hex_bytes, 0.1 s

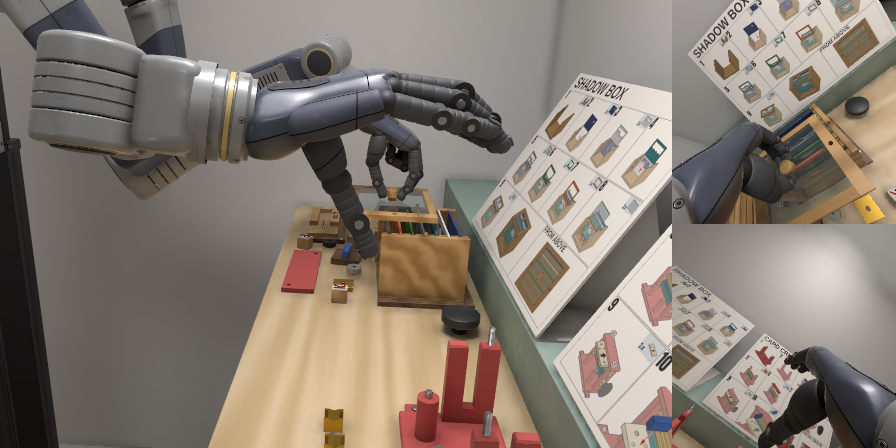R 68 113 429, 70 71 8, 70 -71 8, 96, tips 15 -12 123, 21 106 124, 4 106 125, -13 107 122, -28 104 102. L 102 254 950, 1 100 1, -100 1 5, 14, tips 15 -31 124, 23 -60 125, 6 -58 125, -10 -43 56, -22 -42 51. Base. Camera 406, 1 31 95, 100 -3 0

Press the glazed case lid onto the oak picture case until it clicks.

800800800800800800000800800800800800800800800800800800800800800800845764811814804802FFF800800800800800800800800800800800800800800800800800800
